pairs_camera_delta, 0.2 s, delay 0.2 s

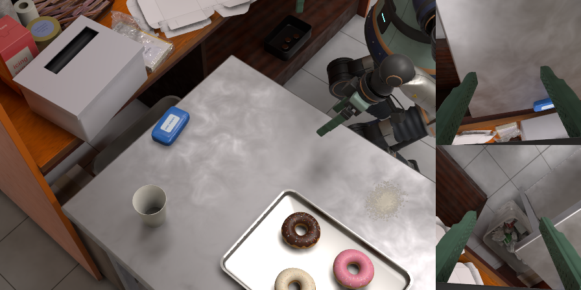R 205 -389 1504, 4 54 84, 6 84 -55, 80. L 262 -60 1348, -42 39 82, -53 63 -58, 80. Camera 1225, -4 -54 -84

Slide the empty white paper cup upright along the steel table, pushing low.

R: position x=+0 y=+0 z=+0 | L: position x=-47 y=-22 z=-1 rotation rx=-11.4 ry=+2.1 rz=+16.7
